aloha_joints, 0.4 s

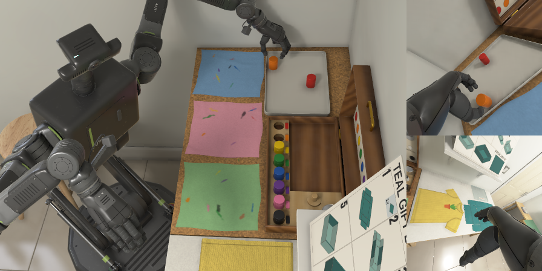R joints 135 56 -81 105 -89 97 -131, 475 -255 362, 0 0 -100, 100 0 0, 96, tips 15 -12 123, 21 106 124, 4 106 125, -13 107 122, -28 104 102. L joints 68 126 -84 97 113 -31 -9, 242 696 75, 0 0 -100, -89 -45 0, 46, tips 15 -16 124, 24 -77 126, 7 -77 126, -10 -40 66, -21 -39 59. Torso joints 173. Base. Camera 1087 -566 1433, -46 45 -77, 77 64 -8
[1.191, 2.205, -1.469, 1.698, 1.966, -0.545, -0.154, 0.48, 0.015, -0.016, 0.124, 0.024, -0.077, 0.126, 0.007, -0.077, 0.126, -0.010, -0.040, 0.066, -0.021, -0.039, 0.059, 2.349, 0.978, -1.410, 1.827, -1.562, 1.696, -2.293, 1.00, 0.015, -0.012, 0.123, 0.021, 0.106, 0.124, 0.004, 0.106, 0.125, -0.013, 0.107, 0.122, -0.028, 0.104, 0.102, 0.173, 0.000, 0.000, 0.000]

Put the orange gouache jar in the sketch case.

[1.186, 2.200, -1.476, 1.702, 1.956, -0.531, -0.144, 0.48, 0.015, -0.016, 0.124, 0.024, -0.078, 0.126, 0.007, -0.078, 0.126, -0.010, -0.040, 0.066, -0.021, -0.039, 0.059, 2.349, 0.977, -1.411, 1.827, -1.562, 1.697, -2.293, 1.00, 0.015, -0.012, 0.123, 0.021, 0.106, 0.124, 0.004, 0.106, 0.125, -0.013, 0.107, 0.122, -0.028, 0.104, 0.102, 0.173, 0.000, 0.000, 0.000]
